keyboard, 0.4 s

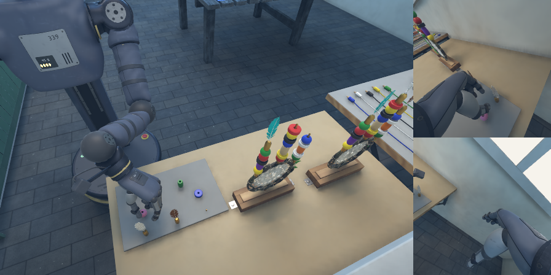R -515 327 170, 0 100 0, 41 0 -91, 96, tips 15 -12 123, 21 106 124, 4 106 125, -13 107 122, -28 104 102. L -152 576 202, -5 94 -34, -99 0 15, 14, tips 15 -26 124, 15 -68 126, 6 -43 74, -10 -40 66, -21 -39 59. Base. Camera 1362, 1 77 64, 100 -2 0

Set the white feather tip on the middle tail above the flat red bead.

L> a3 f32 s18 x1
